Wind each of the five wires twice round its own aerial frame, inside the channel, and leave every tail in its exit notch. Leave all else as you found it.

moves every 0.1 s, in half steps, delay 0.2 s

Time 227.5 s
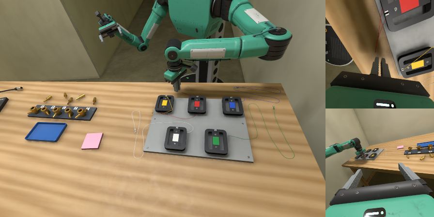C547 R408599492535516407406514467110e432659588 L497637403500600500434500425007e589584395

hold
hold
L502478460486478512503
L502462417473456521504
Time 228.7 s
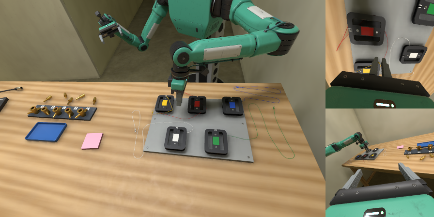C547 R408599492534516407406514467110e432659588 L498628366491599486477484404011e593581395

L500506493501490502500
L502502499
L501500502498498501500
L501498502
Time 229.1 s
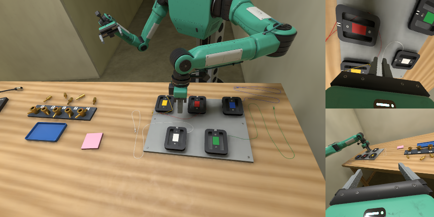C547 R408599492535516407406513467110e432659588 L498630360491599485490484402014e592582395

L501498502500500500500
R501498502
L499498503502502499497
L495504503504510495497
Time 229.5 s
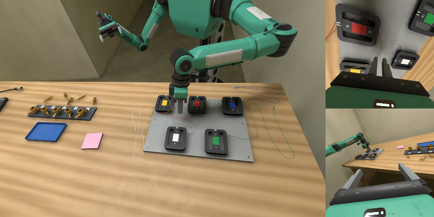C547 R408599492535516407406513467110e432659588 L498631360491598485491484402014e592582395

L489510502507520493500
L488514503511524491500
L488516503512524489500
L488518503511524491500
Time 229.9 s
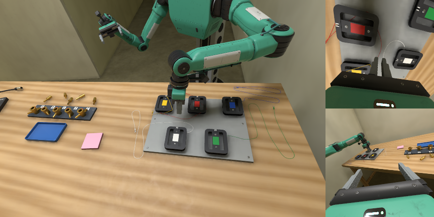C547 R408599492534516407406513467110e432659588 L497632360493599489483488402011e589582395

L491520504510522493500
L492522503507516496500
L497524502503508498500
L499520503
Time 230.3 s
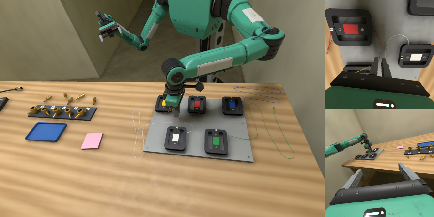C547 R408599492535516407406513467110e432659588 L494637361499600498465498406011e582584395

L501516502
L501514502
L501512502
L501506502
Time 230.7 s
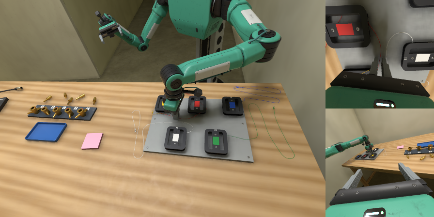C547 R408599492535516407406513467110e432659588 L494642361500600500462500408011e580586395

L501504502500500500489
hold
hold
hold
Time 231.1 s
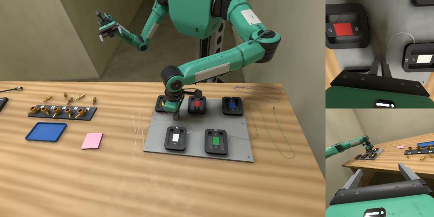C547 R408599492535516407406513467110e432659588 L494643361500600500462500408010e580586395

hold
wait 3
L507492493500474500500
L514480488500446500500
L516480487498436501500
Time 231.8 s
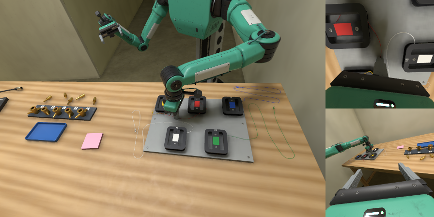C547 R408599492535516407406514467110e432659588 L494643361500600500464500407000e580586395

L517488489498436501500
L517494489500436500500
L519496489500436500500
L519498492500436500500e510494501
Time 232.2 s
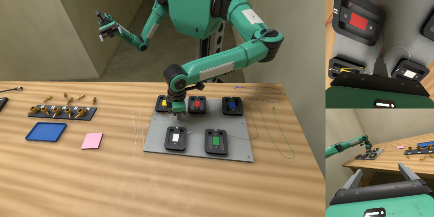C547 R408599492535516407406513467110e432659588 L497640358500600500512500401000e582585395

L519498492500436500500
L517496493500436500500
L518498495500436500500
L519498497500436500500
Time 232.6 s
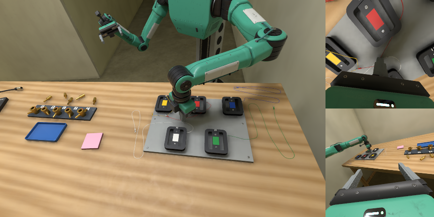C547 R408599492535516407406513467110e432659588 L501640355500600500558500418000e585585395

L518498498500436500500
L518498498500436500500
L519498497500436500500
L519498497500436500500
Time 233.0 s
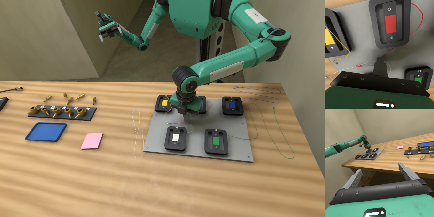C547 R408599492535516407406513467110e432659588 L505640354500600500590500455000e588585395

L521498498500436500500
L521498498499436498500
L522498497500436500500
L523498499500436500500
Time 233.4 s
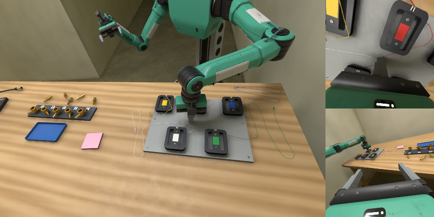C547 R408599492535516407406513467110e432659588 L509640353500600500600500503000e592586395

L523498499500436500500e513496501
L525498498500436500500e516492502
L528496498500436500500e516498502
L528498498500436500500
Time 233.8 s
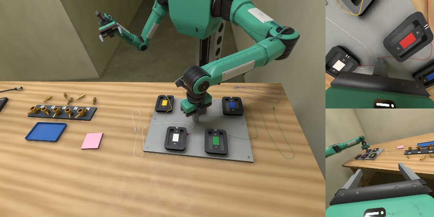C547 R408599492535516407406513467110e432659588 L514640352500600500586500551000e596585396

L531498499500436500500
L534498501500436500500
L538498506500436500500
L544498516500436500500
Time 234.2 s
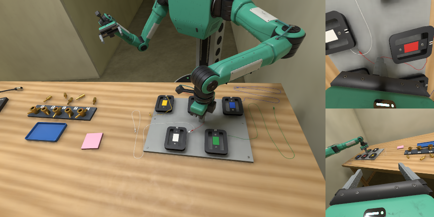C547 R408599492535516407406514467110e432659588 L521640352500600500552500585000e601585397

L547498527500438500500
L542498542500444500500
L535498556500456500500
L528498563
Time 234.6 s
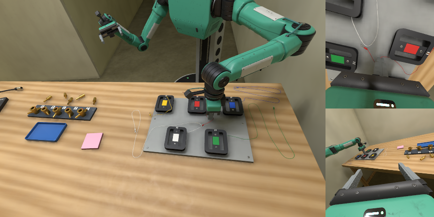C547 R408599492535516407406513467110e432659588 L530640356500600499506501600000e611585399

L522498565502500499500
L516498567502512499500
L514498568500516500500
L512498569500518500500
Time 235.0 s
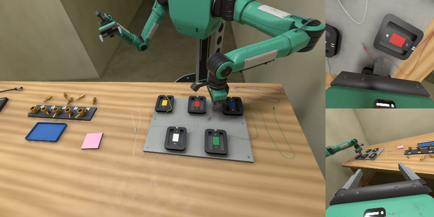C547 R408599492535516407406513467110e432659588 L536640370500600499494501600000e621585403

L510498565502518499500
L507498553502514499500
L504498538501510502500
L503498522501506502500
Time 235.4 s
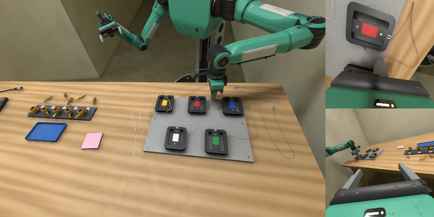C547 R408599492535516407406513467110e432659588 L538640384500600499507501600000e627585406

L501498509
hold
hold
hold
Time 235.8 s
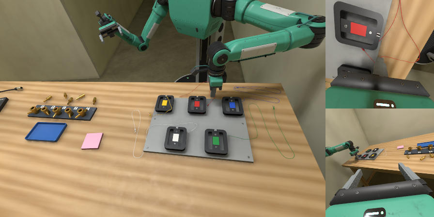C547 R408599492535516407406513467110e432659588 L538640387499600500511500599000e629585407

L497482524500534500500e495488496
L493466543499566498500e492486496
L488462547499576498500
L482472541500578500500
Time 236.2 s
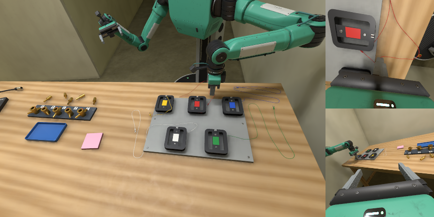C547 R408599492535516407406513467110e432659588 L537638390500600500528500596000e629583407

L476480533500578500500
L470484527500576500500
L463486524502578499500
L458488523500576500500
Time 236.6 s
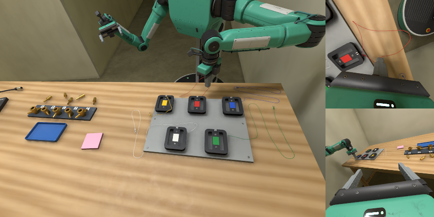C547 R408599492535516407406513467110e432659588 L533632398500600499577501564000e626583405

L454490521500576500500
L451492521500576500500e443496480
L447494518500578500500
L445494515500578500500
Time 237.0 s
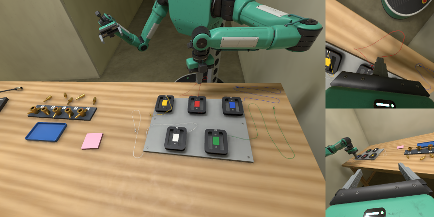C547 R408599492535516407406513467110e432659588 L523630403500600500600500509000e617583401

L442496514500576500500
L440498514498576501500
L436498516498578501500e432500488
L433498516500578500500e430494489
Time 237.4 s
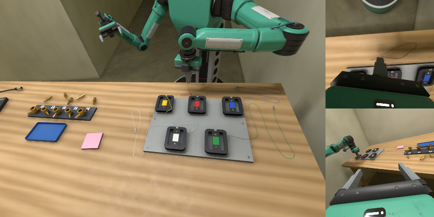C547 R408599492534516407406514467110e433659588 L510629406500600500588500452000e603583397

L426500516500576500500
L420500517500574500500
L416500518501566502500
L416502518501556502500
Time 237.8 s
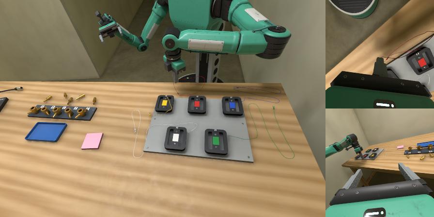C547 R408599492534516407406513467110e432660588 L494630409500600500546499411000e587583395

L416504518498548501500
L416506518498540501500
L415508516500534500500
L415508516500530500500
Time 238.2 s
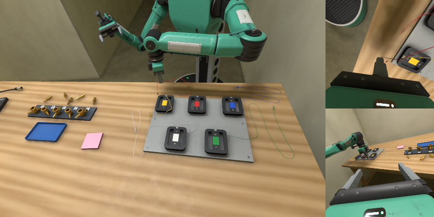C547 R408599492534516407406513467110e432660588 L475631413500600500506500400000e568583396

L413508517499526503500
L414508519499524503500
L416508522498520501500
L417508524498516501500
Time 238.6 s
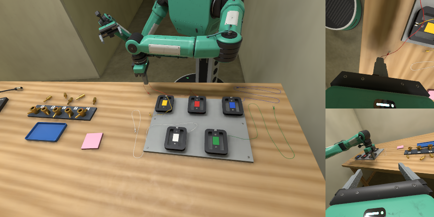C547 R408599492534516407406514467110e432660588 L455633416500600500483500401000e549584400

L418508526499514503500
L422508528499512503500
L441506523
L462502516500502500500
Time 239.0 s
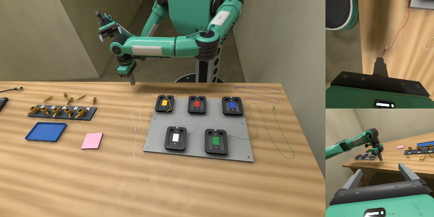C547 R408599492534516407406514467110e432660588 L437636421500600500471500404000e531585409

L483498507
hold
L504498499499500503500
hold
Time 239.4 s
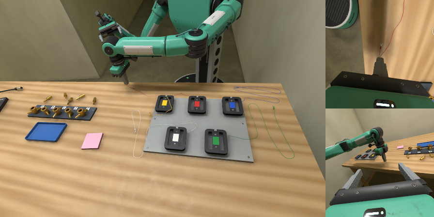C547 R408599492535516407406514467110e432660588 L429636424501600500468500405000e521585415

hold
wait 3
L503498498
hold
hold
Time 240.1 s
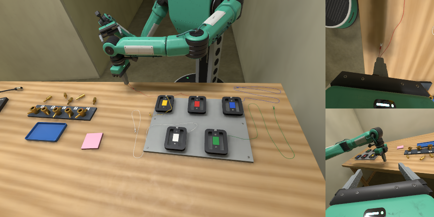C547 R408599492535516407406514467110e432660588 L429636424500600500468500405000e522585415

hold
hold
L501498502
L498498504
L493498504
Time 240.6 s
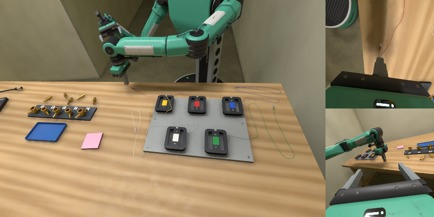C547 R408599492535516407406514467110e432660588 L429636424500600500468500405000e522585414

L491498504
L492498503
L493498504
L493498504
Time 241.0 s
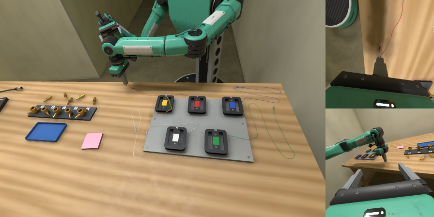C547 R408599492535516407406514467110e432660588 L427636425500600500468500405000e520585416

L493498504
L493498504
L492498506
L492498506
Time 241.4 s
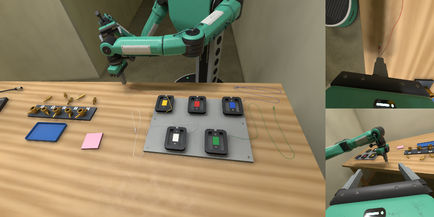C547 R408599492535516407406514467110e432660588 L425636425500600500468500405000e518585417

L493498504
L493496504
L493496504
L493498504
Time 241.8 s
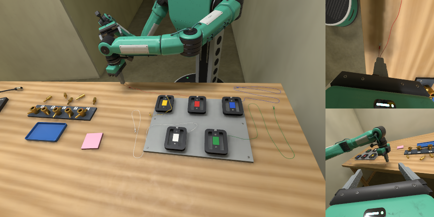C547 R408599492535516407406514467110e432660588 L423636426500600500468500405000e516585419

L493500504
L493498504
L492498503
L492498503
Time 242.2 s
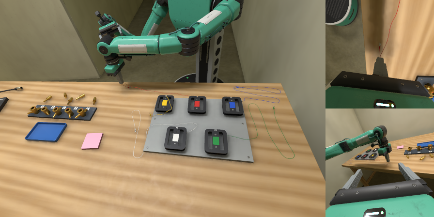C547 R408599492535516407406514467110e432660588 L421636427500600500468500405000e514584421

L492498506
L492498506
L493498504
L493498504
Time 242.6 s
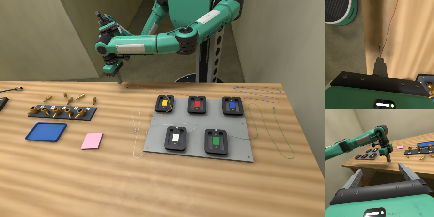C547 R408599492535516407406514467110e432660588 L418636428500600500468500405000e511584423

L493498504
L495498503
hold
hold
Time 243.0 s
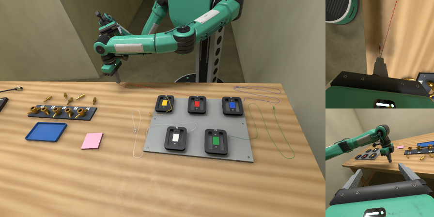C547 R408599492535516407406514467110e432660588 L416636429500600500469500405000e509584425

hold
L501510502
L503524501
L504532499
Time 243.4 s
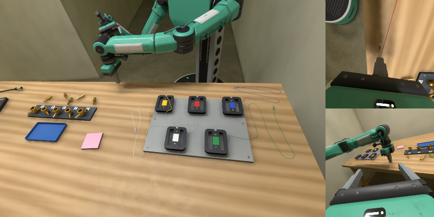C547 R408599492535516407406514467110e432660588 L416637429500600500468500405000e509584426

L504530499
L504522499
L504514499500500500514
L503506501
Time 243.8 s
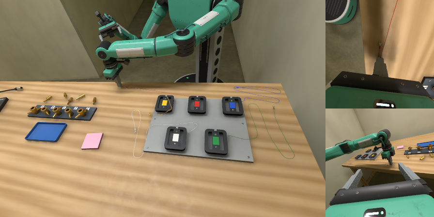C547 R408599492535516407406514467110e432660588 L416644429500600500468500405000e509587425

hold
hold
L503492498
L503470498
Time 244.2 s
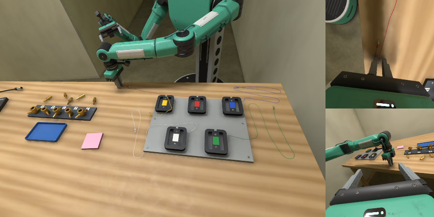C547 R408599492535516407406514467110e432660588 L416645429500600500468500405014e509588426

L503448501
L504460502
hold
hold
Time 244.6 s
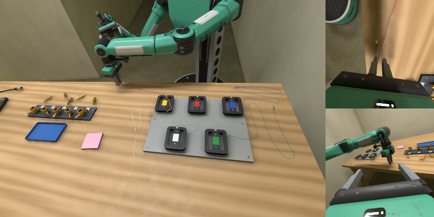C547 R408599492535516407406514467110e432660588 L416638429500600500468500405014e509585425

hold
hold
hold
L508488494500546500500
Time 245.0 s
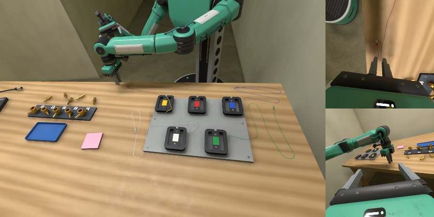C547 R408599492535516407406514467110e432660588 L416638429500600500468500405014e509585425

L514480486500592500503
L526478481500606500500
L536480478500608500500
L545484474500608500500
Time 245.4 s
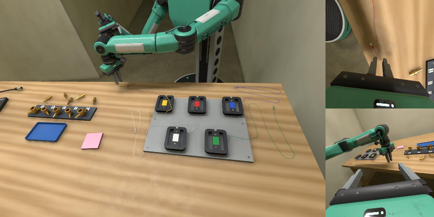C547 R408599492535516407406514467110e432660588 L418635427500600500431500428017e511583424

L553490474502606499500
L555496475502606499500
L555498475500608500503
L555502478499608498500
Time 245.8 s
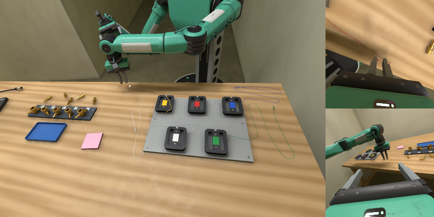C547 R408599492535516407406514467110e432660588 L428633422500600500400500501017e520582416

L553506482499606498500
L546508486501608497500
L538510492502604499500
L525510498502588499500
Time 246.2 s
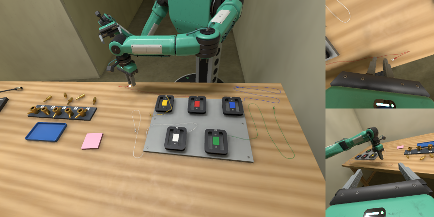C547 R408599492535516407406514467110e432660588 L439634417500600499433500574020e531582408

L514508500500566500500
L507504503500544500500
L504502502499526498500
L504500502499514498500
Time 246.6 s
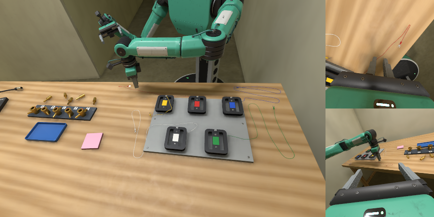C547 R408599492535516407406514467110e432660588 L444636417499600500487500599020e536583405

L503498501500506500500
hold
hold
hold
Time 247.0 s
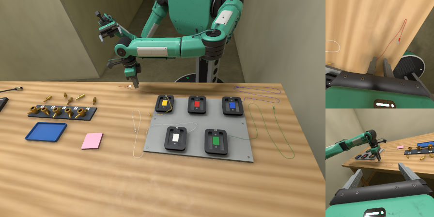C547 R408599492535516407406514467110e432660588 L444636417500600500497500600020e536583405

L497510507500498500507
L493522512500494500500
L495530511
L501530504
L503524501
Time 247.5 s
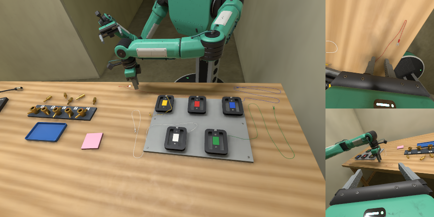C547 R408599492535516407406514467110e432660588 L443639418500600500495500600027e535585406

L503516501
L503514501
L503512501
L502508499
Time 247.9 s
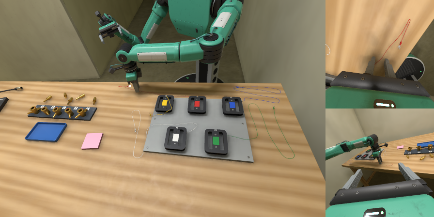C547 R408599492535516407406514467110e432660588 L443645418500600500494500600027e535588406

hold
hold
L502506499500500500481
hold
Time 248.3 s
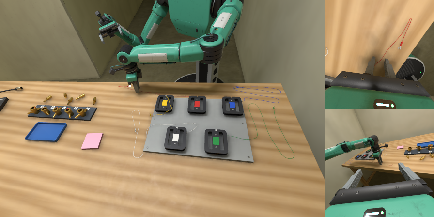C547 R408599492535516407406513467110e432659588 L443646418500600500494500600027e535588406

hold
hold
L498506501
L491506504
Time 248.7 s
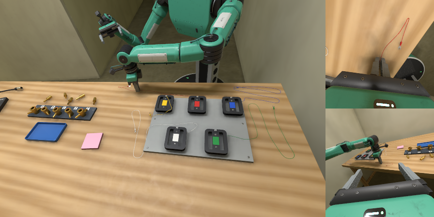C547 R408599492535516407406514467110e432660588 L443646418500600500494500600006e535588406

L483506507
L477506508498498501500
L477506508
R500500500 L474506508
